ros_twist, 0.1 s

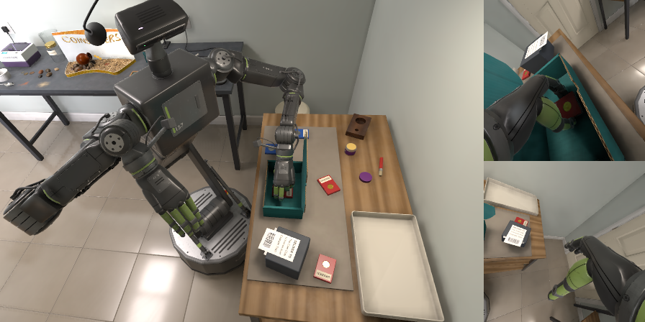R 413 -268 1175, 0 0 -100, 100 0 0, 96, tips 15 -12 123, 21 106 124, 4 106 125, -13 107 122, -28 104 102. L 414 108 828, 1 -1 -100, -58 82 -1, 51, tips 15 -11 124, 24 -77 125, 6 -78 125, -10 -42 56, -22 -41 51. Base. Camera 797 -395 1764, -49 43 -76, 73 67 -9

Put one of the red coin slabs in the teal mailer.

right_twist: {linear: {x: 0.000, y: 0.000, z: 0.000}, angular: {x: 0.00, y: 0.00, z: 0.00}}
right_gripper: {position: 0.096}
right_thumb: {thumb_x: 0.000, thumb_y: 0.000, thumb_z: 0.000}
right_index: {index_x: 0.000, index_y: 0.000, index_z: 0.000}
right_middle: {middle_x: 0.000, middle_y: 0.000, middle_z: 0.000}
right_ring: {ring_x: 0.000, ring_y: 0.000, ring_z: 0.000}
right_little: {little_x: 0.000, little_y: 0.000, little_z: 0.000}
left_twist: {linear: {x: -0.011, y: 0.006, z: 0.082}, angular: {x: 0.00, y: 0.01, z: -0.09}}
left_gripper: {position: 0.053}
left_thumb: {thumb_x: 0.000, thumb_y: 0.012, thumb_z: 0.000}
left_index: {index_x: 0.001, index_y: -0.031, index_z: 0.000}
left_middle: {middle_x: 0.000, middle_y: -0.031, middle_z: 0.000}
left_ring: {ring_x: 0.000, ring_y: 0.000, ring_z: 0.000}
left_little: {little_x: 0.000, little_y: 0.000, little_z: 0.000}
cmd_vel: {linear: {x: 0.000, y: 0.000}, angular: {z: 0.00}}
